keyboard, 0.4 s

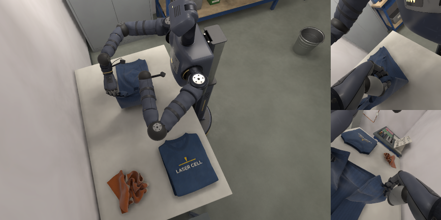R -348 1079 648, 0 100 -5, 22 -5 -97, 0, tips 14 51 119, 19 59 126, 4 57 125, -13 51 121, -28 54 109. L -144 1082 693, 3 99 -14, 22 -14 -97, 1, tips 18 -44 122, 23 -60 126, 4 -60 125, -13 -55 122, -28 -55 109. Base. Camera 2113, -3 90 43, 100 4 0

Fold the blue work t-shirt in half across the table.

R> a17 r10 w68 k1 L> a17 r10 w71 k2 l1 x1
